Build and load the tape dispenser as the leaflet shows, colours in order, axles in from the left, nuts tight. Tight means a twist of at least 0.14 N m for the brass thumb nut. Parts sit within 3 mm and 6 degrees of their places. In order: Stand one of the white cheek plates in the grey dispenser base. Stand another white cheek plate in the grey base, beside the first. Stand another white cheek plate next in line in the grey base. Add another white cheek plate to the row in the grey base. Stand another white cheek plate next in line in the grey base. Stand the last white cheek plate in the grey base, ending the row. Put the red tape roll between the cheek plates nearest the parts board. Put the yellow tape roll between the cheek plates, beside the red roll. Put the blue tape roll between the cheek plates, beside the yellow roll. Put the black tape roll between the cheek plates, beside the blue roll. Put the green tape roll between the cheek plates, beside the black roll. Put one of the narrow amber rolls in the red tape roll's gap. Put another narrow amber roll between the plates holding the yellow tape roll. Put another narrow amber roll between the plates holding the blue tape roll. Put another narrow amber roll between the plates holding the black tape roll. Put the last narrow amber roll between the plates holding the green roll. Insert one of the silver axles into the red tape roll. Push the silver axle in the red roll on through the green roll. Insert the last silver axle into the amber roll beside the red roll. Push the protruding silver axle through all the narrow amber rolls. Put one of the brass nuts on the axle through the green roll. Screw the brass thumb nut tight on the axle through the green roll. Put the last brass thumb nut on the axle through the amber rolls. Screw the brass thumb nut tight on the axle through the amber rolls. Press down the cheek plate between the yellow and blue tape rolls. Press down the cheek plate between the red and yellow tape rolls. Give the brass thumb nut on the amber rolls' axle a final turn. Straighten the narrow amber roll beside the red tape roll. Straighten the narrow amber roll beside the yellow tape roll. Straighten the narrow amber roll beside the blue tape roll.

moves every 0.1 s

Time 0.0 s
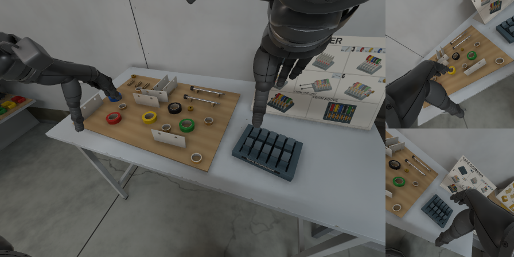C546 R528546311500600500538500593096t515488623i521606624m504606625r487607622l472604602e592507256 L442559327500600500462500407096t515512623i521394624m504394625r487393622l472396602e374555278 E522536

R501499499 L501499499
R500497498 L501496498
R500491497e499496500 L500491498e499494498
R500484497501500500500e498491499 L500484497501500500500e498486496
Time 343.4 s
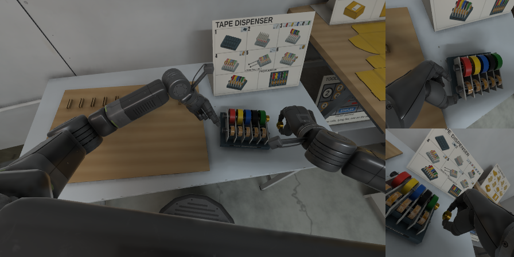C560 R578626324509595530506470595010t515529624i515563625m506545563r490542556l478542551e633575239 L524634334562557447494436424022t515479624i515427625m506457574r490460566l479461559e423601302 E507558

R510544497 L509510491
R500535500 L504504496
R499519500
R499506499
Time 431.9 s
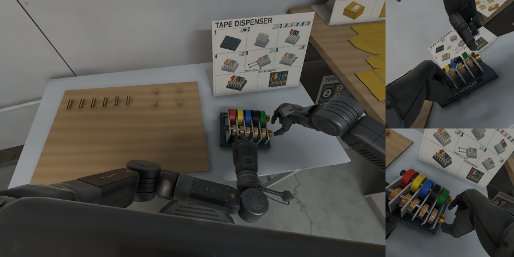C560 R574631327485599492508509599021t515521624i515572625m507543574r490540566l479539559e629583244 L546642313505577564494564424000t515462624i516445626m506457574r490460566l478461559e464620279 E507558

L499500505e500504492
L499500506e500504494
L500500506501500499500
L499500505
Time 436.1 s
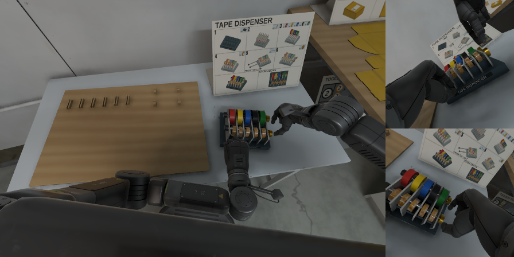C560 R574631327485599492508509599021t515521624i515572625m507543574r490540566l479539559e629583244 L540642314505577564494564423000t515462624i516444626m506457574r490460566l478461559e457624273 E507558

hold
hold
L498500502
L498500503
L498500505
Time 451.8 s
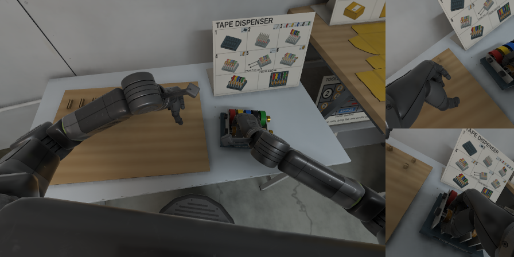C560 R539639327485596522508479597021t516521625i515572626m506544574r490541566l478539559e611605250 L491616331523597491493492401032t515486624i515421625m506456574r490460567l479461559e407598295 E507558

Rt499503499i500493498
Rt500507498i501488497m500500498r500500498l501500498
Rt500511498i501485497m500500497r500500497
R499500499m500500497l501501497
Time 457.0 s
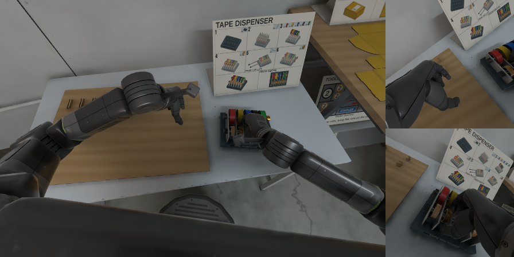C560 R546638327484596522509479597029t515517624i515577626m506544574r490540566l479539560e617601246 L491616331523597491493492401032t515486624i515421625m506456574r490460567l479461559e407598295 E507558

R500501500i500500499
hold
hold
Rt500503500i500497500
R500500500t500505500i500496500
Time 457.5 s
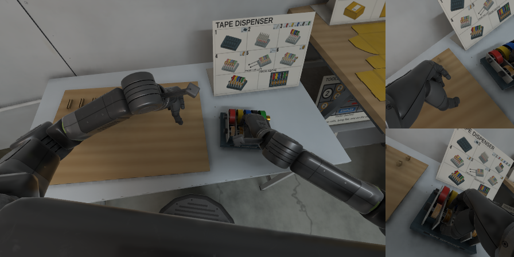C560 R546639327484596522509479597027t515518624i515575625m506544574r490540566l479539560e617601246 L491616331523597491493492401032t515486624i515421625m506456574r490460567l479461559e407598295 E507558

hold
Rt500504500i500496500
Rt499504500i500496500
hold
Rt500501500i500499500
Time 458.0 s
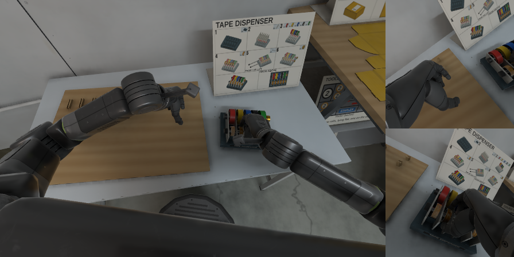C560 R546639327484596522509479597021t515522625i515572625m506544574r490540566l479539560e617601246 L491616331523597491493492401032t515486624i515421625m506456574r490460567l479461559e407598295 E507558

Rt501505499i501495499m500500499r500500499l500500499
R499499500t501510498i501491498m500500497r500500497l500500497
R498499500500500499500
R498498500500499498500t500508499i501492499m500500497r500500497l501500497
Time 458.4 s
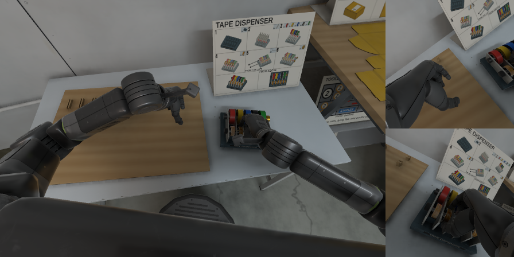C560 R546639327484596522509479597019t516523624i515571625m506544571r490540563l479539557e616602246 L491616331523597491493492401032t515486624i515421625m506456574r490460567l479461559e407598295 E507558

R498498500t500504499i501496500m500500497r500500497l501500498
R498499500500500499500m500500497l500500498
Rm500500497r500501498l500501498
Ri500495499
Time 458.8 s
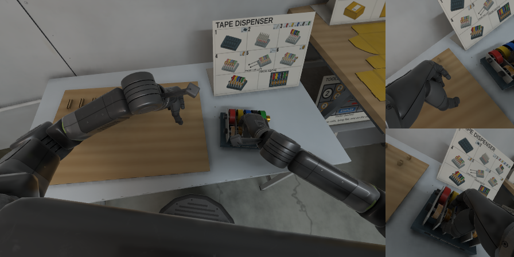C560 R545638327486597522508479597020t516523624i516572625m506544568r490540560l479540555e615602247 L491616331523597491493492401032t515486624i515421625m506456574r490460567l479461559e407598295 E507558

hold
hold
Rt500502500i500498500
R500500500t500501500i501500500
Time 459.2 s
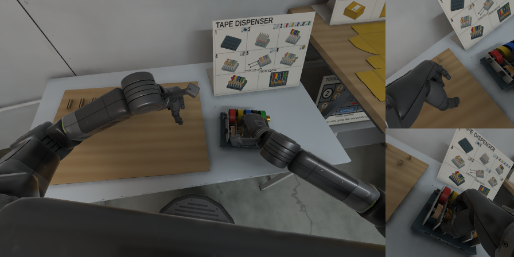C560 R545638327486597522508479597021t515522624i515572625m506544567r491541560l479540554e615602247 L491616331523597491493492401032t515486624i515421625m506456574r490460567l479461559e407598295 E507558

Rt500499500i500501500
Rt500498500i500502500
Rt500498500i500503500
R500499499t500497500i500503500
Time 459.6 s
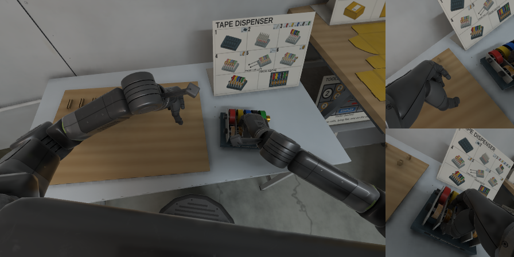C560 R545639327486597522508479597024t515520624i515574625m506544567r491541560l479540554e615602247 L491616331523597491493492401032t515486624i515421625m506456574r490460567l479461559e407598295 E507558

R500494499t500497500i500503500m500500502r500500502l500500502
R500485500m500500505r500499503l500499503
R500467500t500498500m500500506r500498503l500498503
R500453500r500499503l500499503
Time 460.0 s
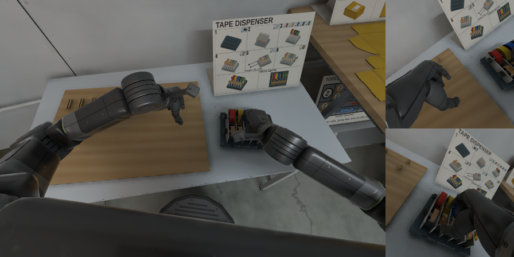C560 R545629327486596522508479597028t515517624i515577625m506544572r491539563l479539557e616601249 L491616331523597491493492401032t515486624i515421625m506456574r490460567l479461559e407598295 E507558

R499454500m500500503e504486518
R499465500e503488516
R500480500r500501501l500500501
R500492500r499501501
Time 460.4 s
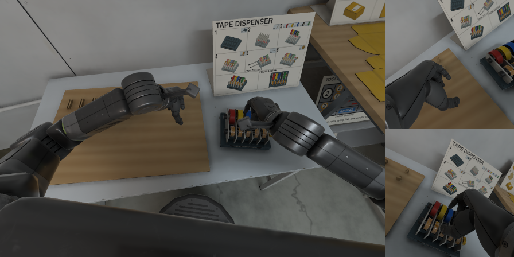C560 R545618327486597522508479597028t515517624i515577625m506544574r491540565l479539559e618596254 L491616331523597491493492401032t515486624i515421625m506456574r490460567l479461559e407598295 E507558

Rr499501501
Rr500500501
R501500500r500500501
R507502500500500501500
R514506500500500502500
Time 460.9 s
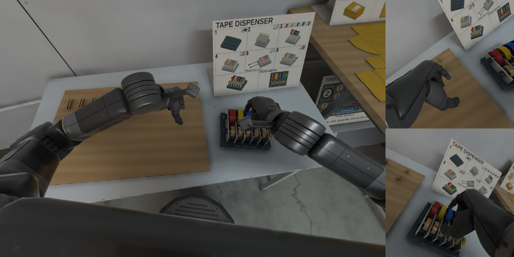C560 R546618327485596522508479597028t515517624i515577625m506544574r490540566l478539559e618596254 L491616331523597491493492401032t515486624i515421625m506456574r490460567l479461559e407598295 E507558

R517514498500500503500
R515521498
R509525498
R503524499500500501500
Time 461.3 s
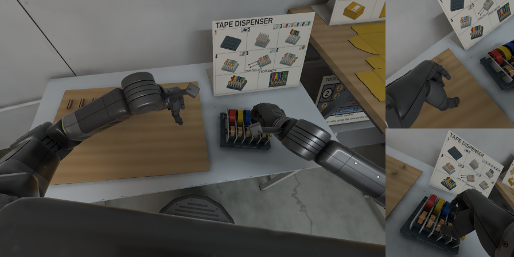C560 R552626327483596522509479597028t515517624i515577625m506544574r490540566l478539559e622594246 L491616331523597491493492401032t515486624i515421625m506456574r490460567l479461559e407598295 E507558

R500519500
R500513500
R499506500
hold
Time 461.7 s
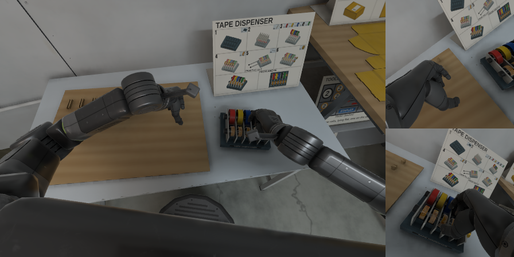C560 R552632326482596522509480598028t515517624i515577625m506544574r490540566l478539559e622596243 L491616331523597491493492401032t515486624i515421625m506456574r490460567l479461559e407598295 E507558

hold
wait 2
R500503499501501501500
R501507499501503502500
R501511499
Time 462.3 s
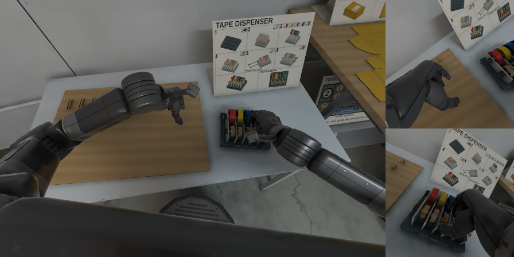C560 R552633326481595523511479597028t515517624i515577625m506544574r490540566l478539559e621597242 L491616331523597491493492401032t515486624i515421625m506456574r490460567l479461559e407598295 E507558

R500513500500502501500
R500512500
R499508500
R500504500
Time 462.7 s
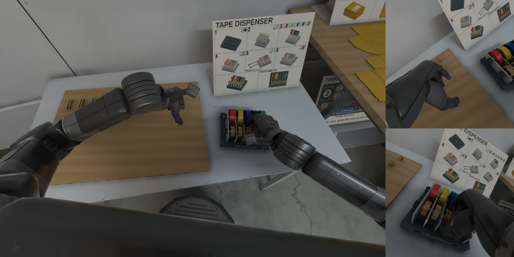C560 R552638326480595523513479597028t515517624i515577625m506544574r490540566l478539559e620599241 L491616331523597491493492401032t515486624i515421625m506456574r490460567l479461559e407598295 E507558

hold
hold
hold
R500500500t500505500i500495500
hold
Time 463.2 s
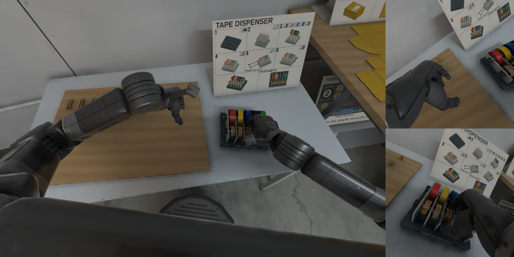C560 R553639326480595523513479597025t515519624i515574625m506544574r490540566l478539559e620599240 L491616331523597491493492401032t515486624i515421625m506456574r490460567l479461559e407598295 E507558

Ri500495500
R499500500t500504500i500495500
Rt500499500i499500500
Rt500504499i500496499m500500499r500500499
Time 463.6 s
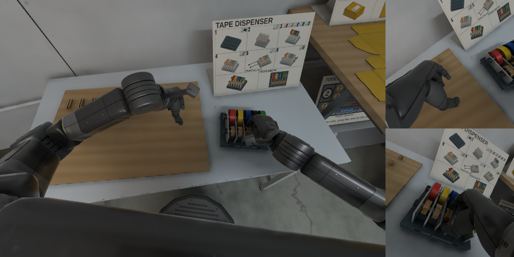C560 R552639326480595523513479597022t515521624i515572626m506544574r490540566l478539559e620599240 L491616331523597491493492401032t515486624i515421625m506456574r490460567l479461559e407598295 E507558

Rt501508498i501492498m500500497r500500497l501501498
Rt501511498i502488498
R500499499500499498500i501489498m500500497r500500497l501501497
R499498499500498497500t501511498m500500497r500500497
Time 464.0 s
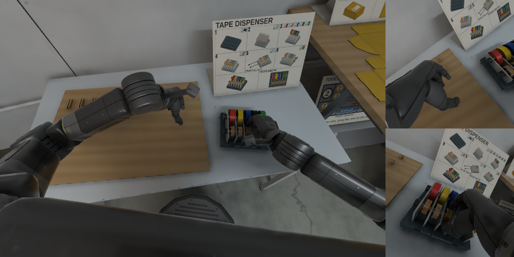C560 R552639326482596523512479597019t515523624i515571625m506544571r490540563l479540556e620599241 L491616331523597491493492401032t515486624i515421625m506456574r490460567l479461559e407598295 E507558

R499498499500497496500i501489497m500500497l500500498
R499498500500498495500m500500497r500500497l500500498
R500499500t500510498m500500497l500500498
hold
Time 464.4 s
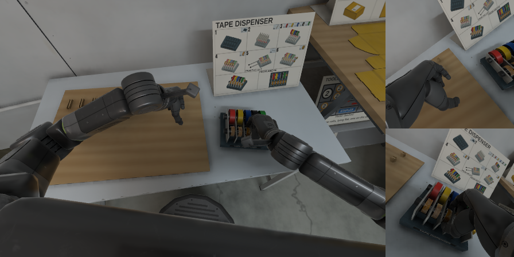C560 R552639326486596522508479597019t515522624i515570625m506544567r490540560l479540554e620599242 L491616331523597491493492401032t515486624i515421625m506456574r490460567l479461559e407598295 E507558

Rm500500497r500501497l500501498
hold
hold
Rt500505499i500495499r500499500
R500500500t501500500i500500501m500500501r500499501l500499501
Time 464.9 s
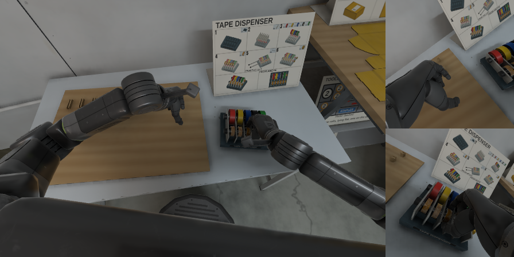C560 R552639326486596523508478597020t515522624i515570625m506544564r490541557l478541552e620599242 L491616331523597491493492401032t515486624i515421625m506456574r490460567l479461559e407598295 E507558

Rt500499500i500501500
Rt500498500i500501500r500500501
Rt500498500i501502499
R499499500t500497500i500502500
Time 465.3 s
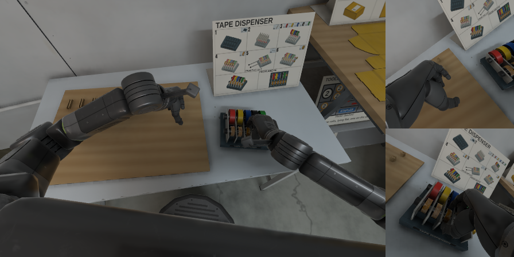C560 R553639326486596523508478597023t515520624i515573625m506544565r490540559l478540553e620599242 L491616331523597491493492401032t515486624i515421625m506456574r490460567l479461559e407598295 E507558

R499493499i500502500e503495504
R499484500t500498500i500502500m500500504r500500502l500500502
R500467500i500502500m500500506l501499504
R500454500t500499500m500500506r500501504
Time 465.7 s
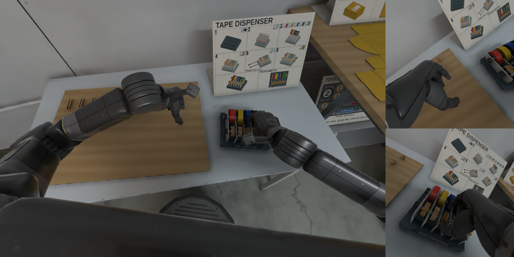C560 R552632326486596523509478597026t515518624i516575625m506544569r490540560l478540555e621596244 L491616331523597491493492401032t515486624i515421625m506456574r490460567l479461559e407598295 E507558

R500454500m500500505r500500504l501499504
R499465499499499500500r500500504l500500502
R499480499i499501500l500500502
Rr500500502
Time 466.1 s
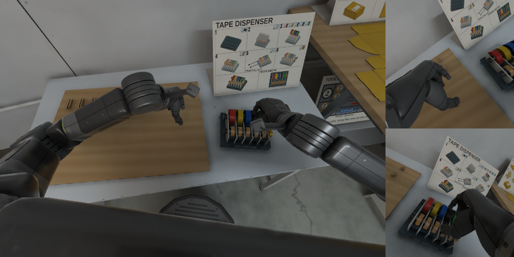C560 R552618326486597522508479597027t515517624i515576625m506544574r490540565l479539559e623592248 L491616331523597491493492401032t515486624i515421625m506456574r490460567l479461559e407598295 E507558

Ri500501500
hold
R500500502t500497500i500503500
R500501509501501497500t500491500i500508500
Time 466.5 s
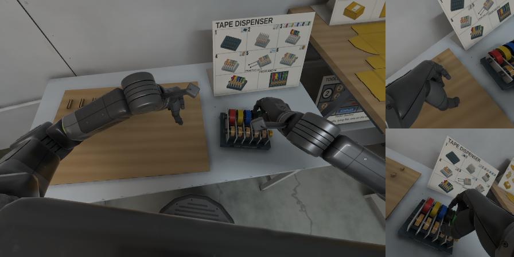C560 R553618327486597522508479597030t515516624i515578625m506544574r490540566l479539559e623592249 L491616331523597491493492401032t515486624i515421625m506456574r490460567l479461559e407598295 E507558

R500502518501502494500t500486500i500513500m500500501
R500505530502503491500t500488500i500511500
R501509538503504489500e480509530
R501515530502503491500
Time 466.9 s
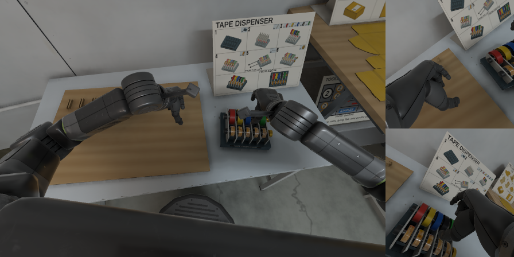C560 R554621339500597525509475596049t515503624i515591625m506544575r490540566l479539559e616596258 L491616331523597491493492401032t515486624i515421625m506456574r490460567l479461559e407598295 E507558

R500518517501501494500
R500516505
R500512500
R500506499
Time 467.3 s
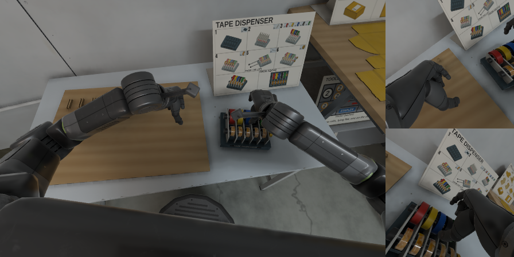C560 R554627342503597525509475596050t515502624i515591625m506544575r490540566l479539559e614598259 L491616331523597491493492401032t515486624i515421625m506456574r490460567l479461559e407598295 E507558

hold
hold
hold
R500504499
R500510498501501499500
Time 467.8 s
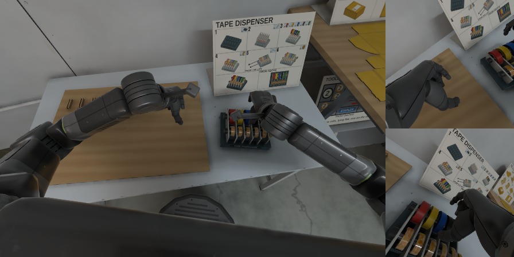C560 R554628342503597526509474596050t515502624i515591625m506544575r490540566l479539559e614599259 L491616331523597491493492401032t515486624i515421625m506456574r490460567l479461559e407598295 E507558

R500517498
R500520499
R500517499
R500513498t500497500
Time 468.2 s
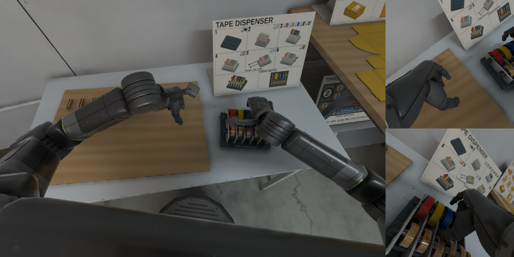C560 R554635342504596526509473596045t515507624i515591625m506544575r490540566l479539559e612601257 L491616331523597491493492401032t515486624i515421625m506456574r490460567l479461559e407598295 E507558

R500507498
Rt500493500
Rt500491499
Rt500490499
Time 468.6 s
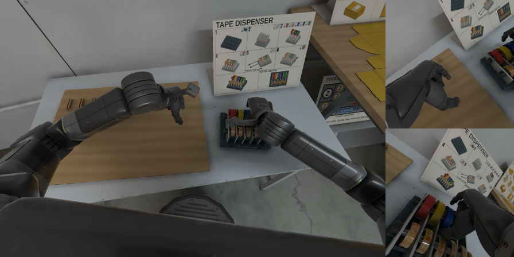C560 R554636342504597526509474596044t515508625i515591625m506544575r490540566l479539559e612602256 L491616331523597491493492401032t515486624i515421625m506456574r490460567l479461559e407598295 E507558

Rt500497499i500497500
Rt500501499i500494500
R499504497t500498499
Rt500495500i500494500
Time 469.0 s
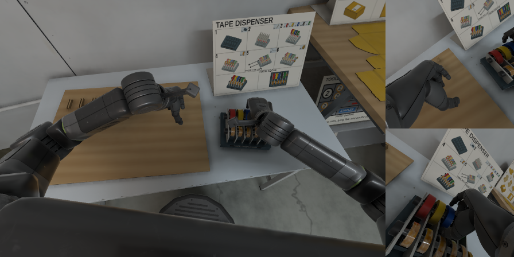C560 R554636342504597526509474596038t514511624i515585625m506544575r490540566l479539559e612602257 L491616331523597491493492401032t515486624i515421625m506456574r490460567l479461559e407598295 E507558

Ri500494500
Ri500495500
Ri500495500
Rt501501499i500498500
